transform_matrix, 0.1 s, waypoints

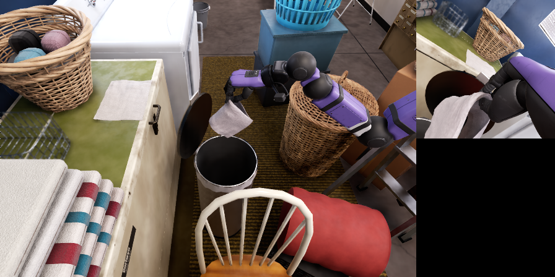R 610 -138 1004, 36 -10 -93, 90 -23 38, 0, tips 13 45 120, 21 55 121, 1 54 124, -13 48 119, -28 50 106. Base. Camera 659 451 1521, 3 -64 -77, -100 -2 -2
matrix: 0.249 0.898 0.363 0.610 0.968 -0.230 -0.096 -0.138 -0.002 0.376 -0.927 1.004; gripper: 0.000; thumb: 0.013 0.045 0.120; index: 0.021 0.055 0.121; middle: 0.001 0.054 0.124; ring: -0.013 0.048 0.119; little: -0.028 0.050 0.106
base: 0.000 0.000 0.000

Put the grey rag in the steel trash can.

matrix: 0.250 0.901 0.354 0.610 0.968 -0.232 -0.093 -0.138 -0.002 0.366 -0.931 0.951; thumb: 0.019 0.074 0.103; index: 0.019 0.035 0.112; middle: 0.005 0.039 0.117
base: 0.000 0.000 -0.001
